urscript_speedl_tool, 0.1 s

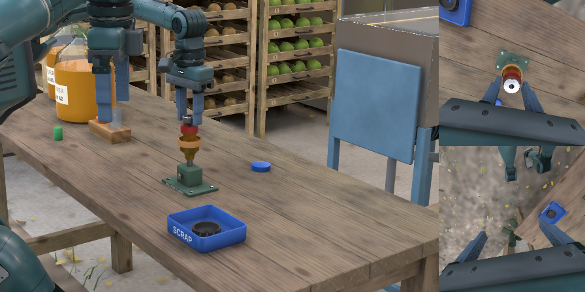R -158 295 1089, 1 100 0, 9 0 100, 110. L -61 456 1570, 0 100 0, -68 0 74, 43. Base. Camera 622, 0 32 95, 100 -1 0

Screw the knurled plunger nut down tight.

speedl(in_tool([0.000, 0.000, 0.000, 0.00, 0.00, 0.00]), a=5) # right
rq_move(0) # right
speedl(in_tool([0.000, 0.000, 0.000, 0.00, 0.00, -1.93]), a=5) # left
rq_move(156) # left
set_base([0.000, 0.000, 0.00])
